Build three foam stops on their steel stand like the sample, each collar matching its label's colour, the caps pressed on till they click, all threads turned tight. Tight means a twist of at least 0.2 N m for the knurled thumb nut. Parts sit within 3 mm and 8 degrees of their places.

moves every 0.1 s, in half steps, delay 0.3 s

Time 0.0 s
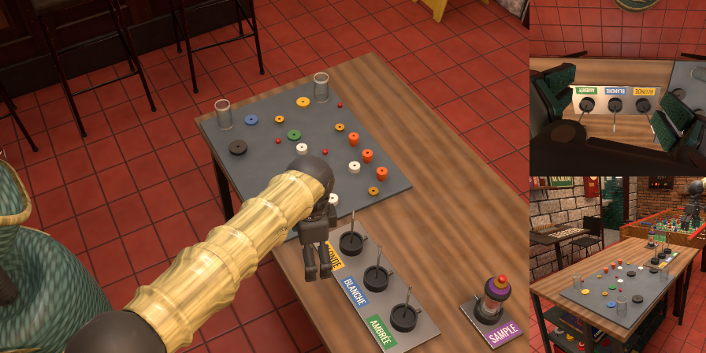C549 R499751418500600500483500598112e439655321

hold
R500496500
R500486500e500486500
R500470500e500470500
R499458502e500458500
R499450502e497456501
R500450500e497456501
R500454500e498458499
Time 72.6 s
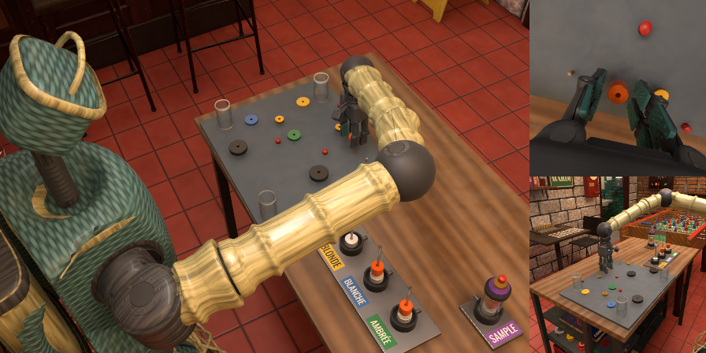C549 R535802549500600500457500590043e544709434

hold
hold
hold
R500486500
R498472499
R498456490500500500490
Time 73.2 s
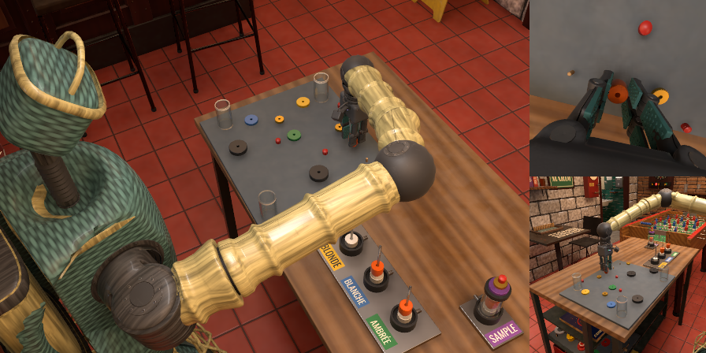C549 R535802549500600500457500590025e544709434

R497446477e507474475
R495440450
R492446423
R490448407e521460411
R488452401e519466406
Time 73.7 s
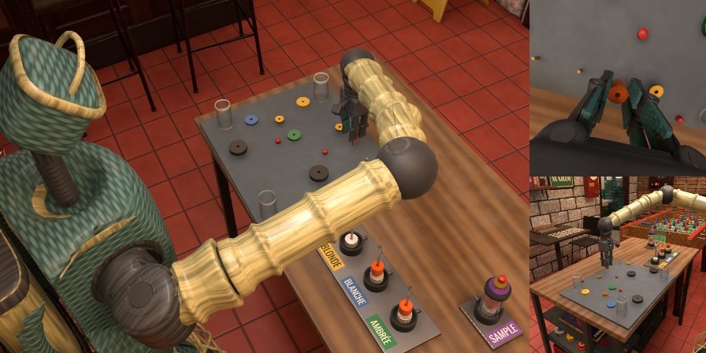C549 R535792546500600500457500590025e545702427

R490454402e515470404
R490454402e511470404
R488452401e509474404
R489452399e505478402
R490454402e501480402
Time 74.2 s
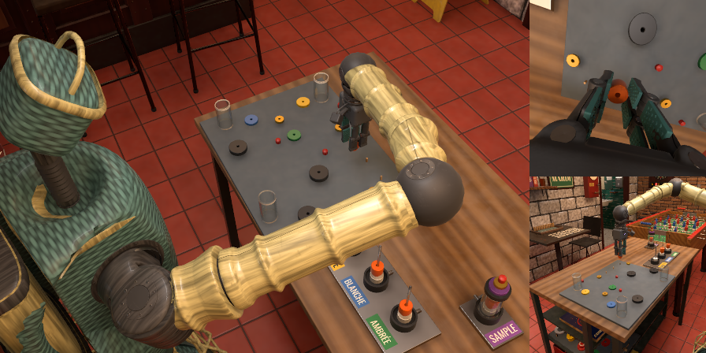C549 R532778520501600501457499590025e550692401

R488454401e497484401
R489452399e493486399
R490454402e491492400
R489458399e488498397
R488466401e486504400
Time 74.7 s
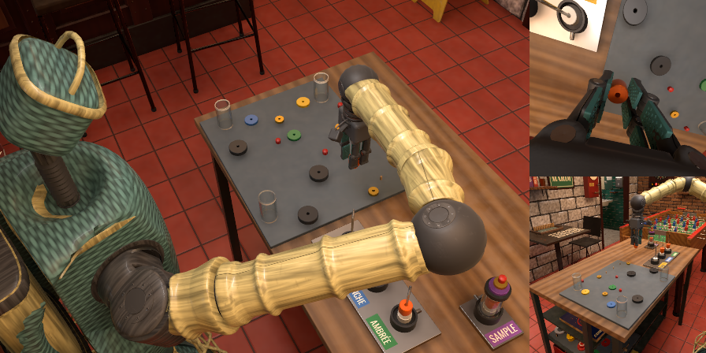C549 R529765493500600501457499590025e549687373

R489482408e487512409
R492500423e489520424
R495514446
R497522471
R497520488
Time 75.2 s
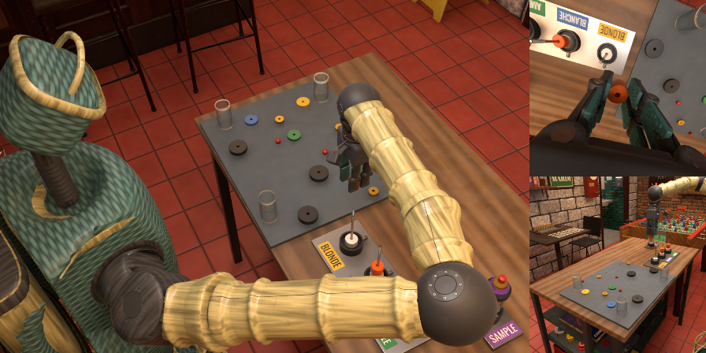C549 R526757467500600501457499590025e546689347

R497512497
R498506499
hold
hold
hold
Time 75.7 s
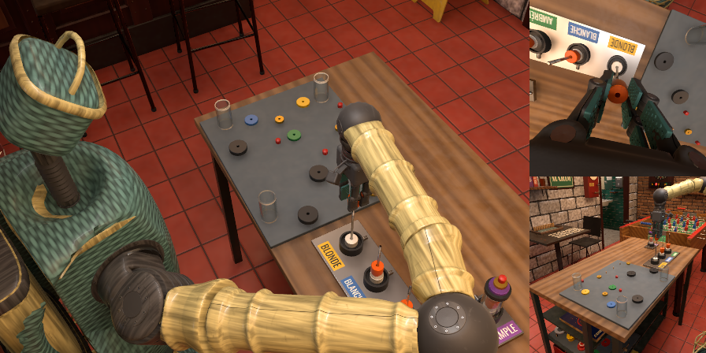C549 R525761461500600500457500590025e546691343

hold
hold
R497498501
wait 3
R500506500
R502514501
R502524501
R500534500
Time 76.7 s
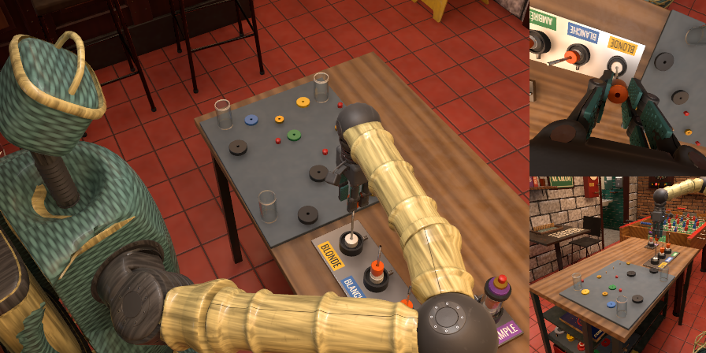C549 R525762461500600500457500590025e546691343

R497554501e509522504
R497572501e512532512
R500584500e512532512
R500582500e511530509
R497568501e511528511
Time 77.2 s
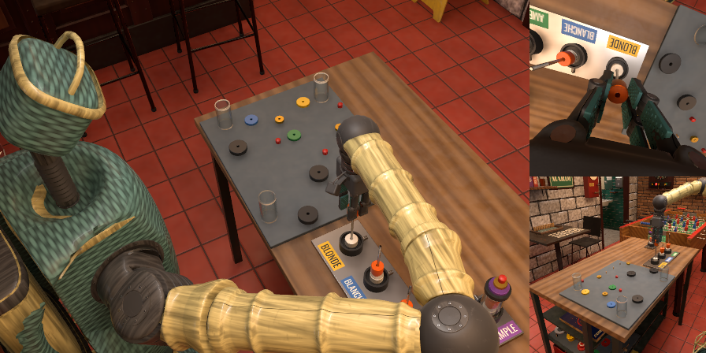C549 R525774461500600500457500590025e548696345

R497552501e508522512
R498536499
R500520500
R500508500
R497502501
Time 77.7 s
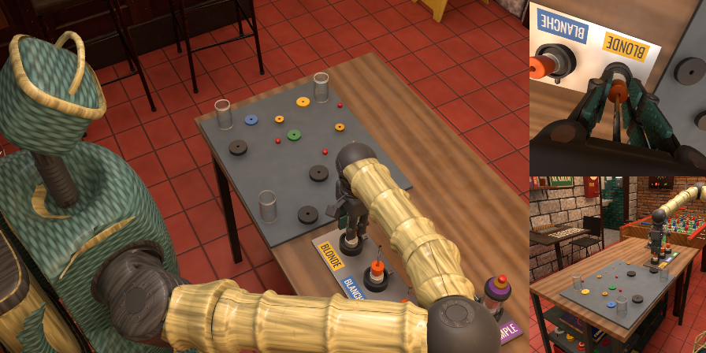C549 R526792461500600500457500590025e550702348

hold
hold
R500502500500500500518
hold
hold
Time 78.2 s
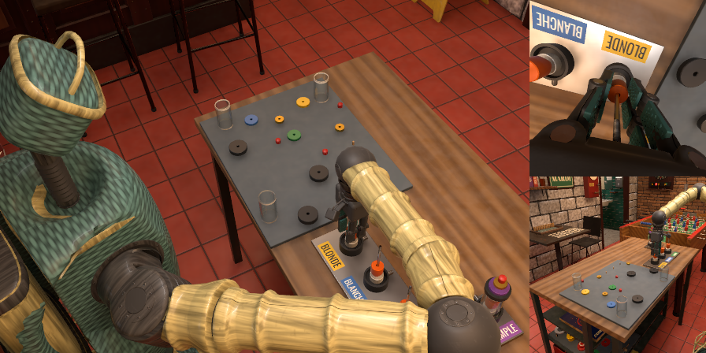C549 R525792461500600500457500590025e550703348

hold
hold
hold
R499480502
R499458502
R497432501e490474487
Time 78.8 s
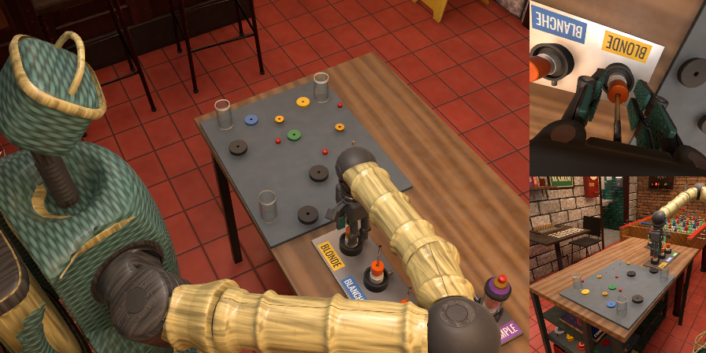C549 R526793461500600500457500590043e550703348

R498412499498500499519e488472486
R497404501e488468488
R494408504e488466493
R480428511
R463454521
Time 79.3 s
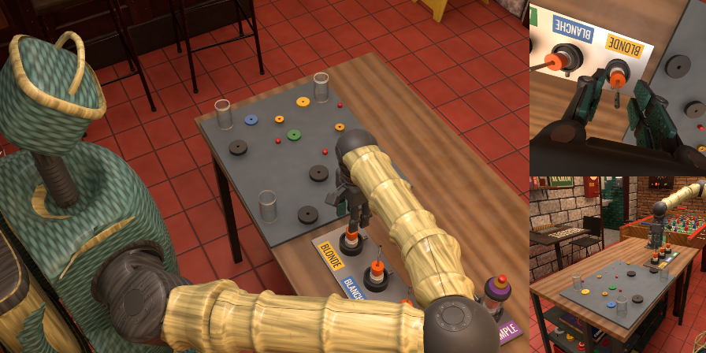C549 R525771461500600500457500590061e548696345

R438482532
R418498543e507472570
R409516546e511482581
R409532544
R412540543501500503500
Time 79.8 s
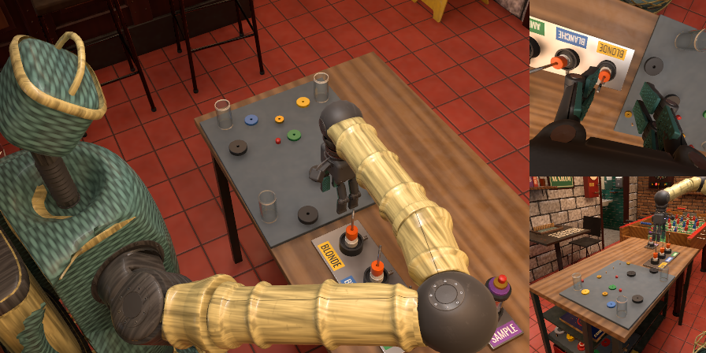C549 R513763468501600500457501590062e547687355

R414542544e503490595
R415542542e501496598
R417542541e499498600
R428538536e496500592
R439534530e493502577
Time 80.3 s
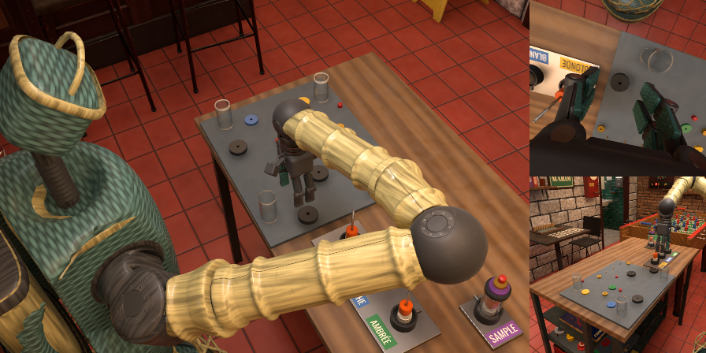C549 R489773479500600499457501590062e548683381

R459528519e495506552
R475520513e499508532
R484514506
R491510505
R497504503
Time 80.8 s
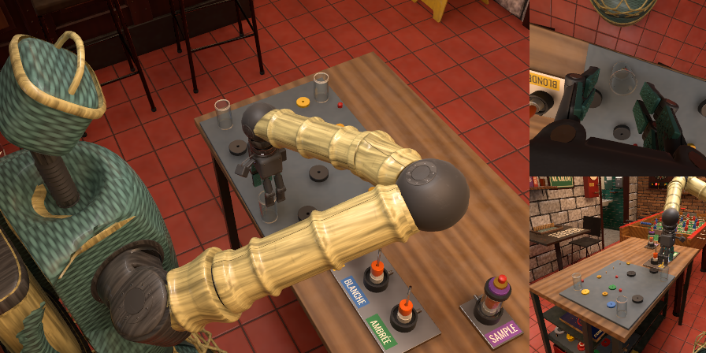C549 R475782487500600500457501590062e547683400

hold
hold
R499514502
R501528503
R501536503e506522511
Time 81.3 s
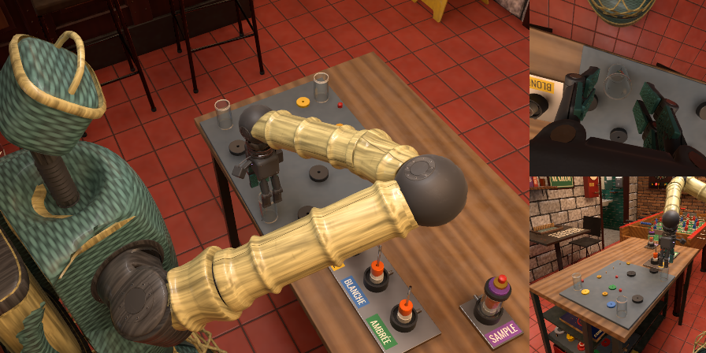C549 R474783487500600500457500590062e547683401

R500536500e506524511
R500530500
R500520500
R500512500
R500508500
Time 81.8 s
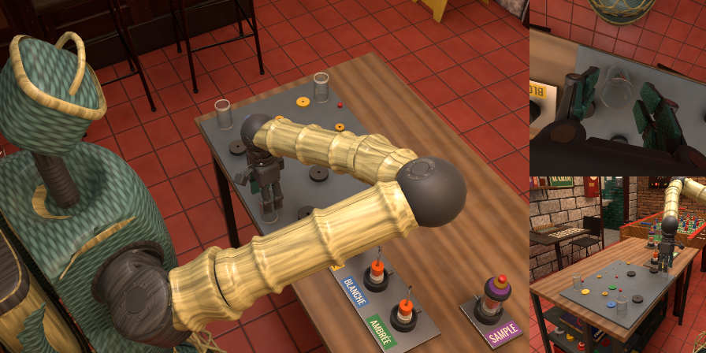C549 R474791487500600500457500590062e548688405

hold
hold
R498498499500500500474
hold
R500500500
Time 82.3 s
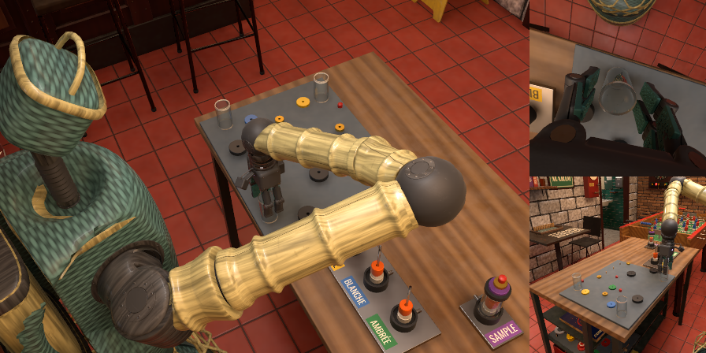C549 R474794487500600500457500590062e548689405

hold
hold
hold
R503482497500500500490
R511460489e501482468
R529442469e505480428
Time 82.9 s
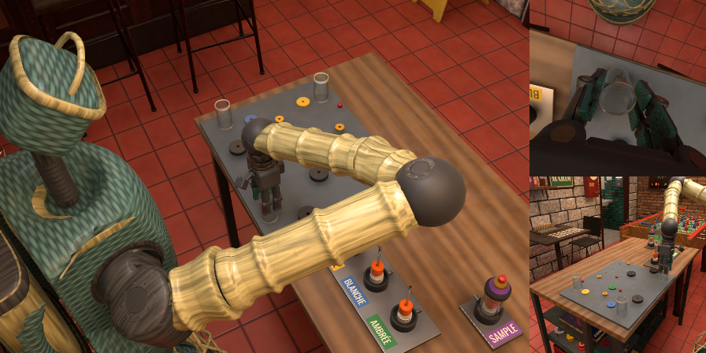C549 R474793487500600500457500590044e548689405

R548438449e506482396
R562440437e505488376
R566442433e501494370
R567446431e494502371
R569446431e489506373
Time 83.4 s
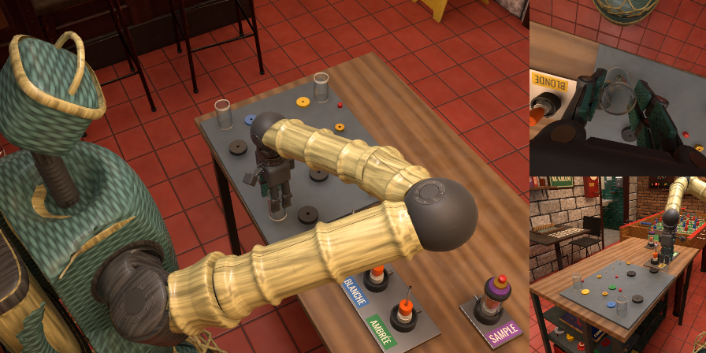C549 R486778476499600501457499590044e549684383

R569446431e485512378
R569446432e481518383
R568446433e478522388
R569446432e473524395
R569446431e471528400
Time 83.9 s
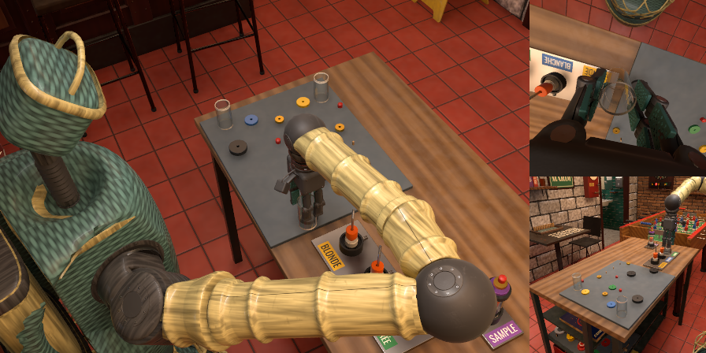C549 R502764458499600501457499590044e546687348

R567448431e471534411
R569454430e471538416
R575462428e469542419
R575480426e470550424
R576494424e469556426
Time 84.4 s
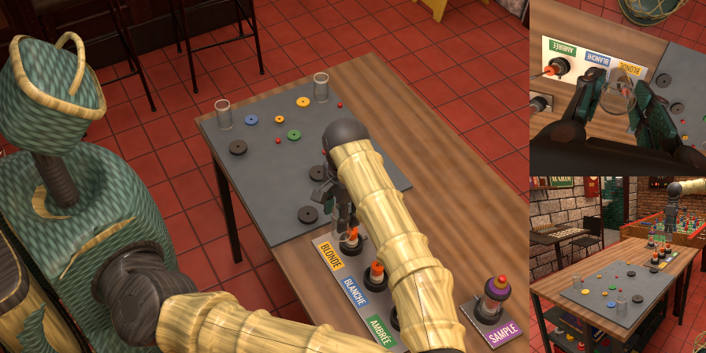C549 R521750439499600501457499590044e537697320

R580498421e468558432
R577500422
R569506431497500497500
R555516443
R535544465
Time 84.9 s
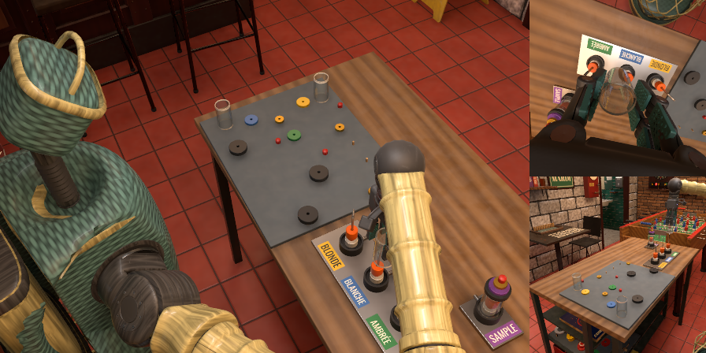C549 R543748416499600501457499590044e529712300

R518572484
R506584496
R500580500
R497560501
R500540500
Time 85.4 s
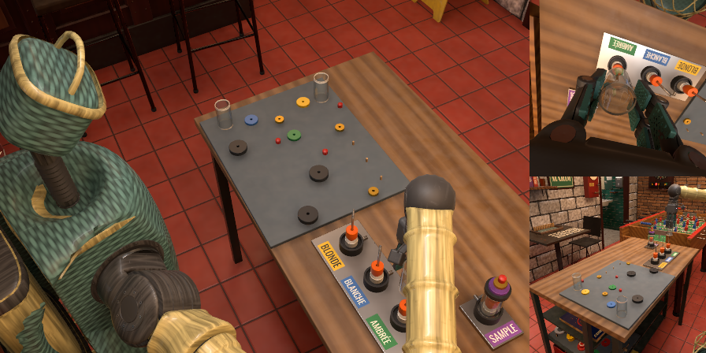C549 R550762409500600499457500590044e524721293

R500522500
R499514502
hold
hold
hold
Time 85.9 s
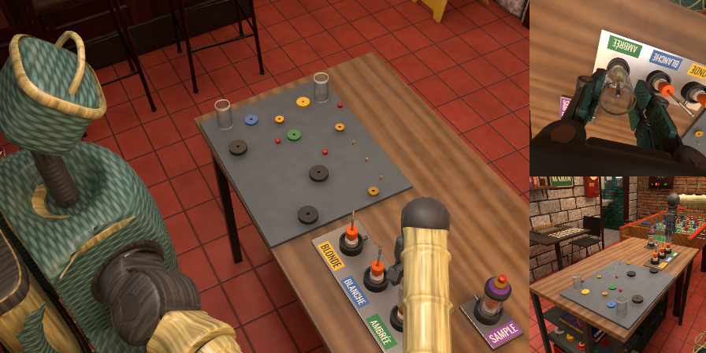C549 R550773409500600500457500590044e524724292

R497512501
R497528501
R497544501
R499550502
R499542502
